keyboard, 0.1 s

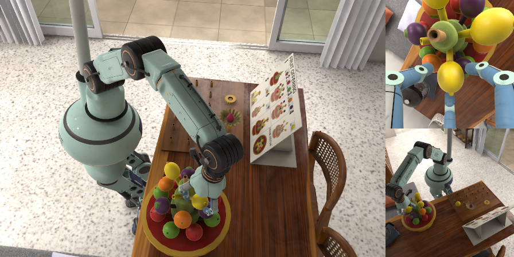R 27 905 491, -18 98 7, 98 18 -1, 57, tips 0 -37 147, 32 18 146, -32 18 147. Base. Camera 1997, 0 77 64, 100 -1 0

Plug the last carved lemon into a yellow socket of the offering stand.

> d4 r10 w5 x1
